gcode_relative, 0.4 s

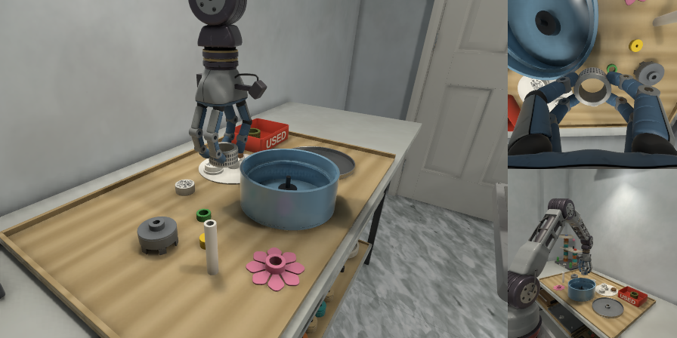R 857 228 141, 0 0 -100, 1 100 0, 38, tips 19 -27 146, 18 28 146, -18 27 146, -18 -27 146. Base. Camera 509 640 362, 50 -75 -44, -83 -56 1

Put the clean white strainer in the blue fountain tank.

G91 G1 X-61.6 Y-55.9 Z19.5 A0.0 B0.0 C0.0 S23.9
